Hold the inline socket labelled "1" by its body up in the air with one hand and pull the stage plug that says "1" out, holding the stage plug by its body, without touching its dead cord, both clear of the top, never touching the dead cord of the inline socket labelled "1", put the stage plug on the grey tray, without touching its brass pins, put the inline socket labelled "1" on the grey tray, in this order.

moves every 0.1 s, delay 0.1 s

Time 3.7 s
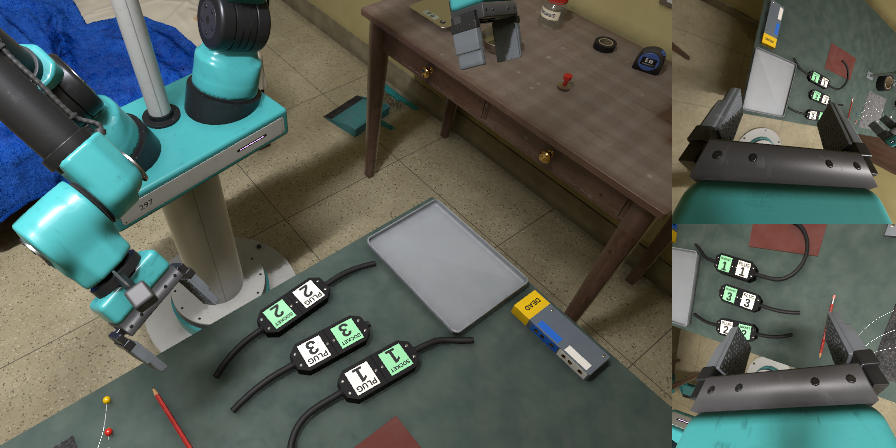C550 R449658332560575472448510415094 L557613421521577440428471437094

hold
R501500500500499501500 L499501499500498502500
R503500501500498501500 L499503497500496505500
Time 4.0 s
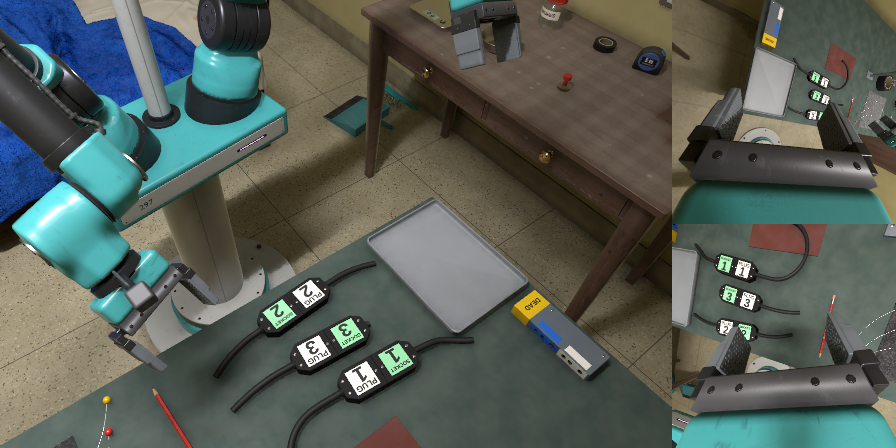C550 R449658332560575472448510415094 L557613420521577440428470437094

R506500501499496502500 L497509492499490511500
R508501502499495503500 L494516486499483518497
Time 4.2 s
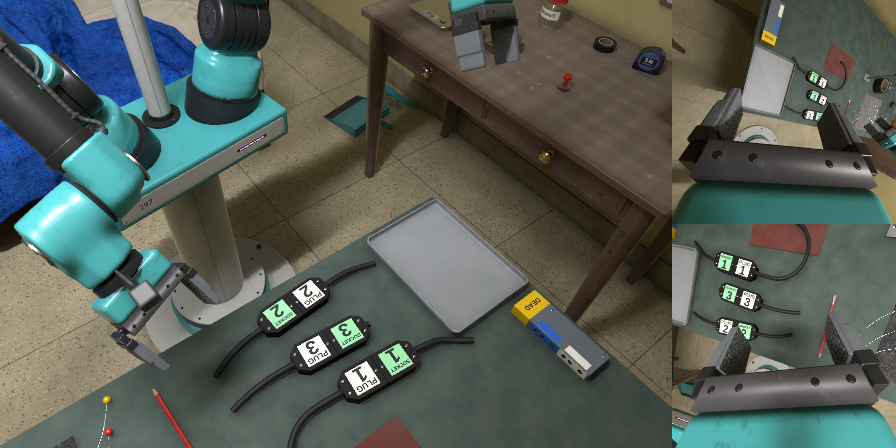C550 R450658332560576473450509414094 L556614420520578440433466434094

R510501502499494504500 L492521481499477524500
R512501502499492504496 L491522479499473527500
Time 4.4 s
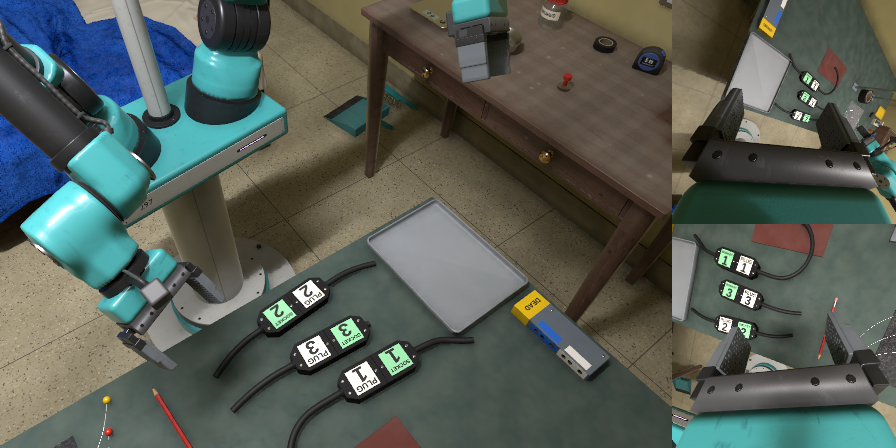C550 R452658333559577475452508412094 L555617417517580442444459428091

R514501503499491504500 L490523478500472527500
R515500504499491504500 L490523479501471527500
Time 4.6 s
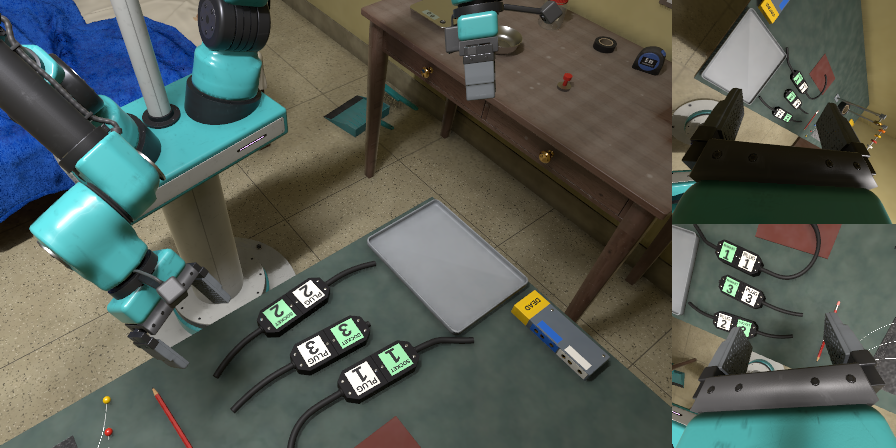C550 R454659333558578477457505410090 L553622412512582444470450419091

R514500503499491504500 L491524479502470527500
R514501503499491504497 L491524478503470527496
